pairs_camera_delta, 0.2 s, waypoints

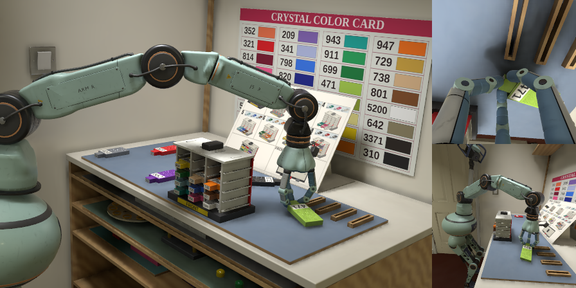R 198 147 1378, -4 96 26, 35 26 -90, 14, tips 0 -9 142, 16 5 145, -18 6 145. Base. Camera 527, 5 -96 -26

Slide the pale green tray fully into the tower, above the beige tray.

position x=-12 y=-29 z=-24 rotation rx=+0.2 ry=-4.3 rz=-1.2 grip=-14 thumb thumb_x=+0 thumb_y=+9 thumb_z=-5 index index_x=-25 index_y=-10 index_z=-15 middle middle_x=+26 middle_y=-9 middle_z=-15
